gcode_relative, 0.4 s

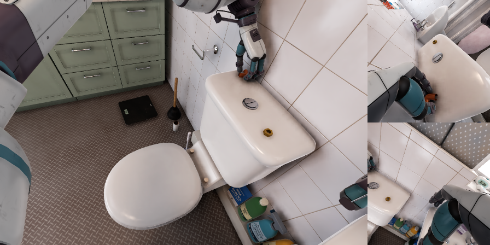R 599 54 578, 0 0 -100, 100 0 0, 119, tips 21 -14 152, 30 130 154, 6 130 155. L 805 521 361, 16 6 -99, -15 99 3, 26, tips 21 -34 153, 30 -80 154, 6 -79 154. Camera 325 83 749, 30 55 -78, 92 -38 8

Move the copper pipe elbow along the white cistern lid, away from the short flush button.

T1 G91 G1 X0.0 Y-0.1 Z0.0
T2 G91 G1 X-0.6 Y0.0 Z0.5 A0.0 B0.0 C0.0 S29.2
T2 M100 (thumb) -0.1 3.8 0.6
T2 M100 (index) 0.1 -3.1 0.3
T2 M100 (middle) -0.2 -3.5 0.7
